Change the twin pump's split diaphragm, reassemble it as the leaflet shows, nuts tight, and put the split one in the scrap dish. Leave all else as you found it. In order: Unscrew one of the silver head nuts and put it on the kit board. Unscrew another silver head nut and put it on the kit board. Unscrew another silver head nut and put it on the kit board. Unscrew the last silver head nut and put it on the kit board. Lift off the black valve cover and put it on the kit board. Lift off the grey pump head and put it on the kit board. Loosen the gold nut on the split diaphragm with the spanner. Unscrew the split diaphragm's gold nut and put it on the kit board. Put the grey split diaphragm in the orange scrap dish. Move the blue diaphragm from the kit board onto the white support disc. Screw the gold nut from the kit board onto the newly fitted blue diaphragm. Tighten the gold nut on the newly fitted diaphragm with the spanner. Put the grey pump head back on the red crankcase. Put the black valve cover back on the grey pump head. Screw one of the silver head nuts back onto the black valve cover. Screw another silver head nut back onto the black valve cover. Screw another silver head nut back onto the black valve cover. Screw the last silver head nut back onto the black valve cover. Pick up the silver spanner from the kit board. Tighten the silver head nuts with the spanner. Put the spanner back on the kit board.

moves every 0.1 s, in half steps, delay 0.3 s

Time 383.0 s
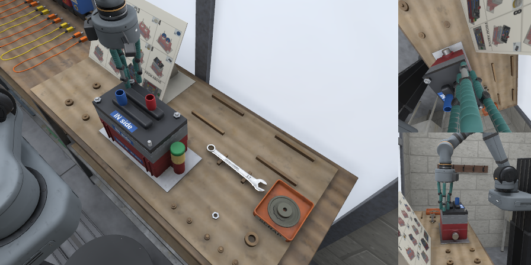C554 R451628391501600500528500596027e419519354

R500500500499590502500
R500500500502610501500
R500500500502616501500
R500500500502614501500
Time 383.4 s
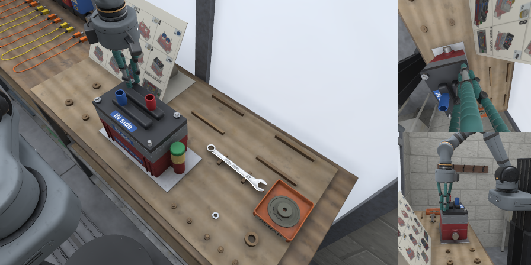C554 R451628391500600500527500596016e419520354

R500500500502614501500
R500500500502616501500
R500500500502614501500
R500500500502614501500e494508498
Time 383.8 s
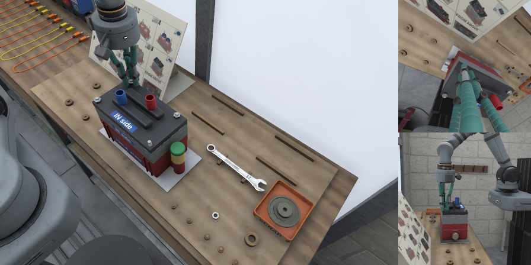C554 R451628391500600500590500543016e418521354

R500500500502616501500
R500500500502614501500
R500500500502612501500
R500500500500614500500
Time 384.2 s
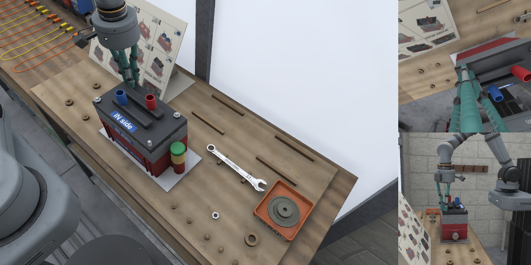C554 R451628391500600500591500458016e417522354

R500500500500614500500
R500500500502614501500
R500500500502614501500e495508496
R500500500502614501500
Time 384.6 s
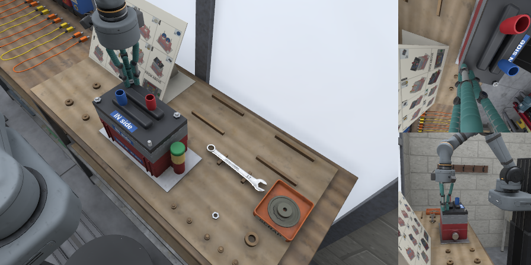C554 R451628391500600500526500403016e417523354

R500500500500614500500
R500500500500614500500
R500500500500614500500
R500500500502614501500
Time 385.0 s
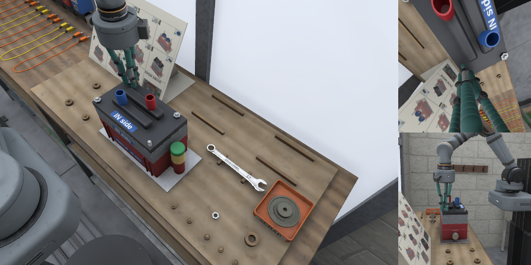C554 R451628391500600500443500418016e416524353

R500500500502616501500
R500500500500614500500
R500500500500604500500e493508496
R500500500500568500500
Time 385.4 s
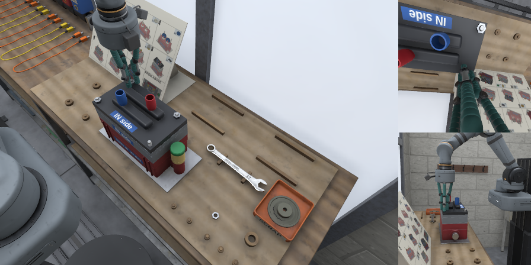C554 R451628391500600500400500491016e416525353

hold
hold
R500500500500500500500
hold
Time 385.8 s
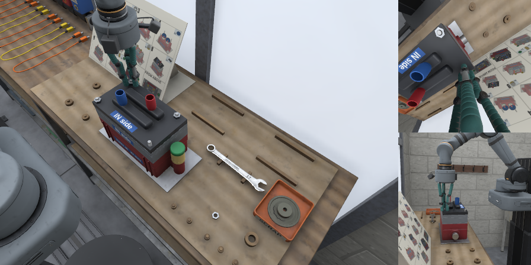C554 R451628391500600500419500559016e415526353

R500500500500498500511
R500498500500490500500
R500498500500476500500
R500496500500440500500
R500494500500404500500
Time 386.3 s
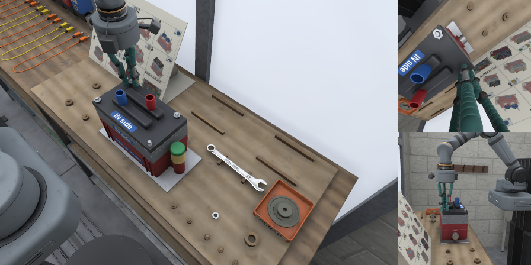C554 R451628391500600500420500560016e415526353

R500496500500390500500
R500500500498386499500
R500502500498384499500
R500500500500386500500e501498498
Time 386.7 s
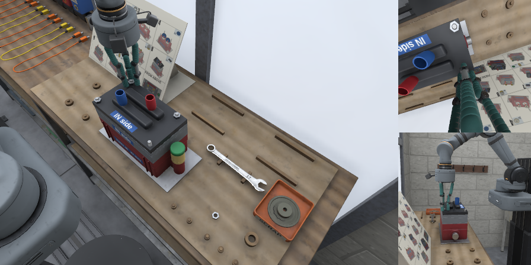C554 R451628391500600500402500520025e415525353

R500500500500388500500
R500498500500386500500
R500500500500386500500
R500502500498386499500
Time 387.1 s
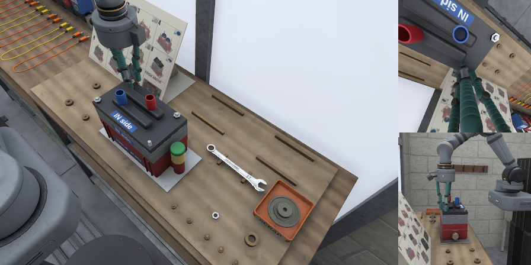C554 R451628391500600500421500438027e416524353

R500500500498386499500
R500498500500388500500e500500500
R500500500500388500500
R498500499498388499500
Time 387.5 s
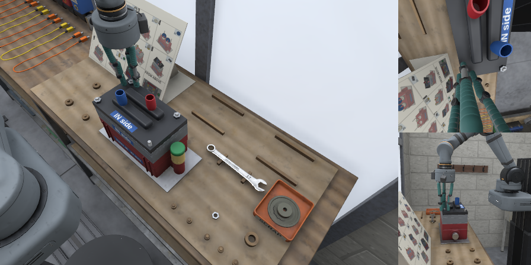C554 R451628391500600500497500400027e416523353

R503500500498388499500
R502500501500386500500
R500500500500388500500
R498500499498392499500
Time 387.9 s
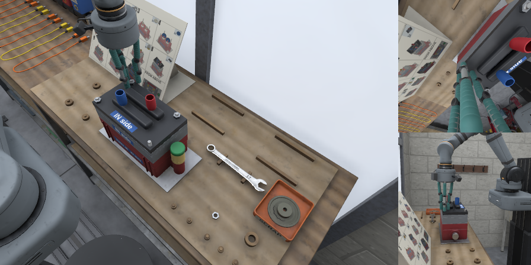C554 R451628391501600500574500432027e416522354

R500502500498418499500
R500506500500446500473
R500504500499468502500
R500502500500490500500
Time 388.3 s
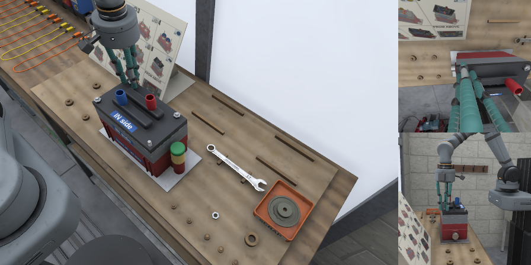C554 R451628391500600500599499510027e417521354

R500502500500538500500
R500502500500586500500e493510499
R500502500500608500500
R500500500502612501500
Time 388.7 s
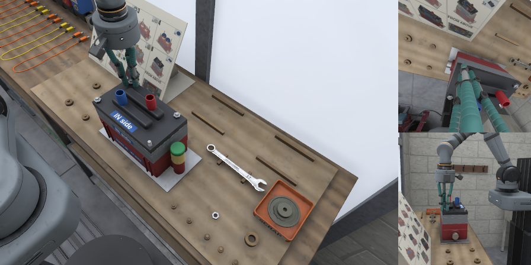C554 R451628391500600500593500537017e418521354

R500500500502612501500
R500500500502610501500
R500500500502610501500
R500500500500608500500
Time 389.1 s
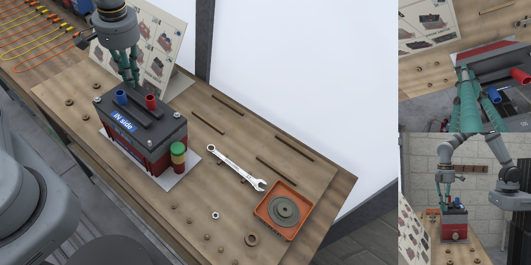C554 R451628391500600500593500464016e417522354

R500500500500610500500
R500500500502612501500
R500500500502610501500e495508496
R500500500500610500500
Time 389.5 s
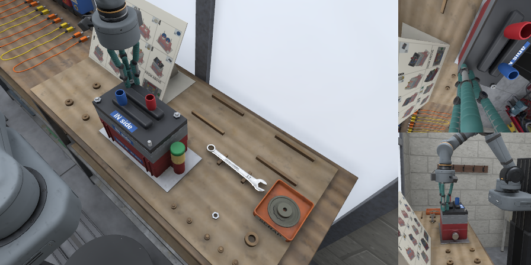C554 R451628391500600500537500407016e417523354

R500500500500610500500
R500500500500606500500
R500500500500584500500
R500500500500558500500
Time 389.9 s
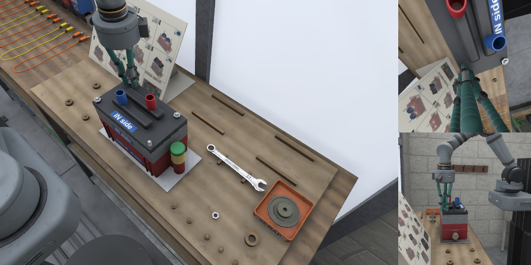C554 R451629391500600500455500411016e416524354

R500500500500548500500
R500500500500546500500
R500500500502546501500
R500500500502544501500
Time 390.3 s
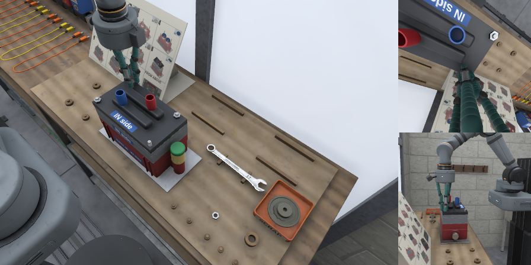C554 R451629391500600500410500456016e416525354

R500500500500528500500
hold
hold
R500498500500504500513
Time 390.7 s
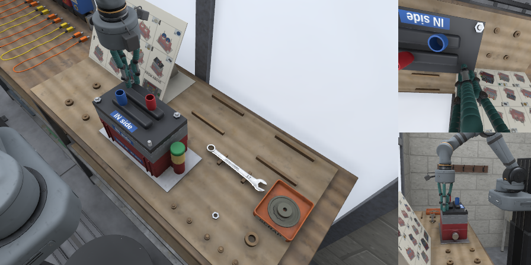C554 R451629391500600500401500488016e416525353

hold
hold
hold
hold
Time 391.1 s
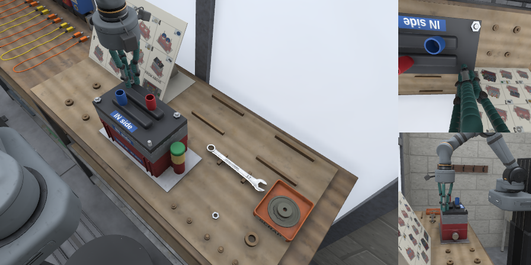C554 R451628391500600500400500492017e416525353

hold
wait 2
R500480500
R501458498500498500500
R505436491501486498500
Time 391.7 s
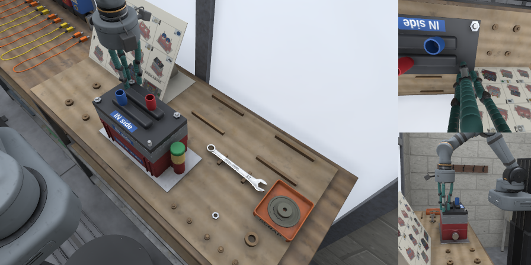C554 R451628391500600500400500493029e416525353

R514424478500472500500
R530430460499454502500
R547446440499438502500
R558466426498432499500
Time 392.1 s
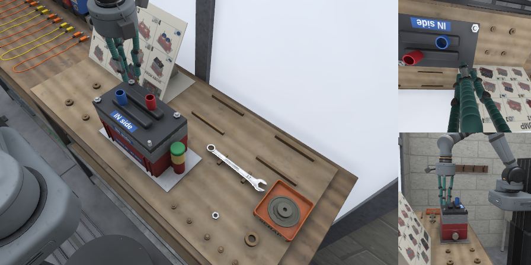C554 R452618390501600501401501486029e414522350

R561484418498434499500
R560498417497438500500
R561508418497442500500e530504484
R564516418497446500500
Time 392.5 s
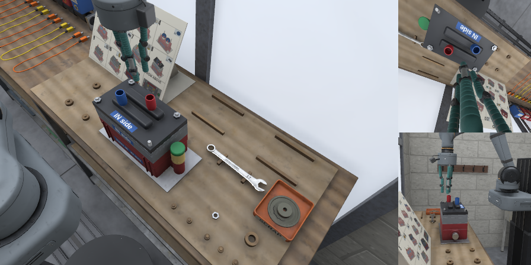C554 R462607376501600501417501444029e415517343

R560522417498446499500
R560528420498448499500
R560532423498450499500
R557536423498450499500
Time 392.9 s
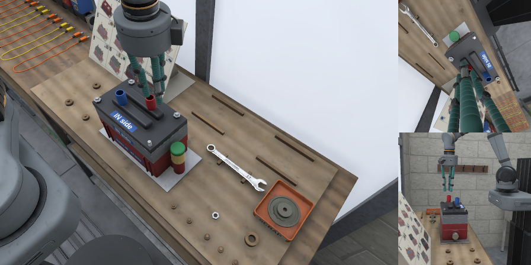C554 R475609358500600501449500414029e421517338

R557540423498450499500
R555546426498452499500
R556550427498452499500
R554554430498450499500
